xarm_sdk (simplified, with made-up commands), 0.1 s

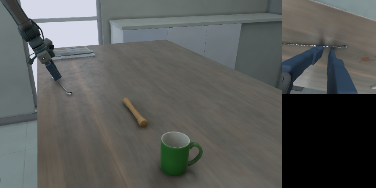R 518 502 18, 37 -10 -92, 27 96 0, 18. Camera 182 -722 451, 52 75 -40, 82 -57 0
arm.set_servo_cartesian([518.4, 502.3, 18.0, 179.9, 22.8, 164.2])
arm.set_gripper_position(170)

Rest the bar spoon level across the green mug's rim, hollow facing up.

arm.set_servo_cartesian([482.9, 499.6, 17.8, 180.0, 21.9, 157.2])
